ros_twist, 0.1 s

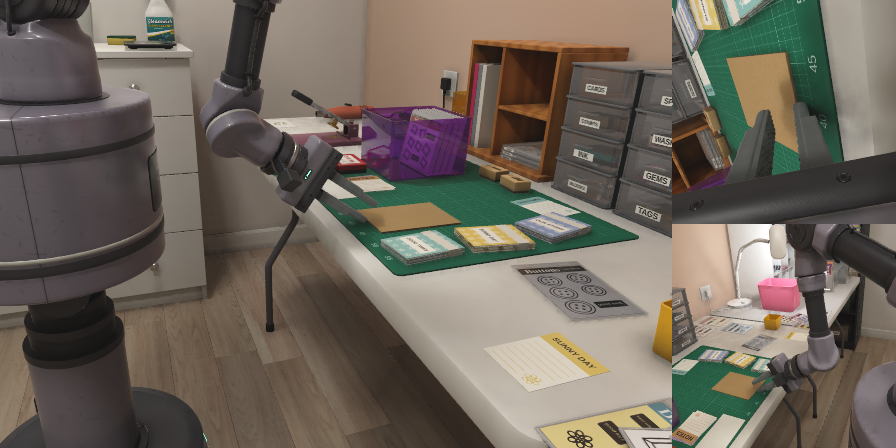R 488 -143 770, 82 0 -57, -57 0 -82, 20. Camera 142 -926 1075, 33 87 -37, 94 -35 2

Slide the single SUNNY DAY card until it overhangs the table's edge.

twist: {linear: {x: 0.001, y: -0.014, z: 0.025}, angular: {x: 0.00, y: 0.00, z: 0.00}}
gripper: {position: 0.020}
